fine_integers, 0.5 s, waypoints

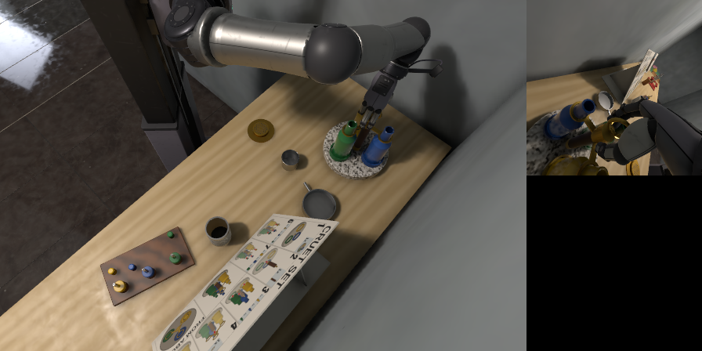R 464 -215 174, 0 0 -100, -58 -81 0, 35, tips 12 16 104, 20 63 106, 5 63 105, -8 33 55. Base. Camera 188 -687 873, 1 42 -91, 100 -2 0
46436,-21517,17359,-29871,9580,14,3453,1247,1590,10396,2022,6309,10578,520,6297,10545,-817,3325,5473,0,0,0

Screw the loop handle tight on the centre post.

46483,-21603,17404,-30492,-7527,53,2227,1251,2129,10482,2025,5344,10585,520,5483,10550,-819,3352,5552,7,3,1
